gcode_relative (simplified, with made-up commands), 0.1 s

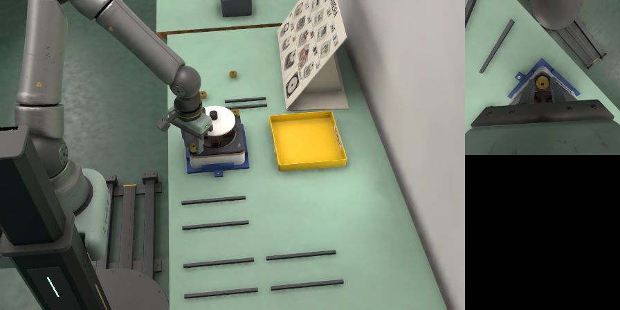R 171 -343 884, 1 -1 -100, 67 74 0, 30. Base. Camera -815 -398 1912, 67 -3 -74, -8 -100 -3

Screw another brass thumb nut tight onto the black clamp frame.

G91 G1 X0.2 Y0.0 Z-0.2 A-1.6 B-0.5 C8.4 S30.2
